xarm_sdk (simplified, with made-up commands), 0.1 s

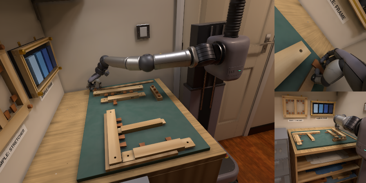R -169 -746 23, 0 0 -100, 0 -100 0, 11, tips 14 23 90, 14 57 92, 5 37 63, -8 34 55. Base. Camera 749 -624 449, -87 14 -46, 20 98 -8
arm.set_servo_cartesian([-169.3, -746.5, 22.8, 179.8, -0.1, -0.1])
arm.set_gripper_position(121)
arm.move_thumb(14.3, 22.6, 90.2)
arm.move_index(14.3, 56.8, 92.1)
arm.move_middle(5.2, 36.5, 62.8)
arm.move_ring(-8.5, 33.7, 55.0)
base.move(0.0, 0.0, 0.0)

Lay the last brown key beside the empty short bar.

arm.set_servo_cartesian([-169.5, -746.5, 21.7, 179.9, -0.1, 0.0])
arm.set_gripper_position(105)
arm.move_thumb(14.4, 24.6, 90.2)
arm.move_index(14.3, 54.3, 91.6)
arm.move_middle(5.2, 36.8, 62.4)
arm.move_ring(-8.5, 34.3, 54.6)
base.move(0.1, 0.2, 0.0)
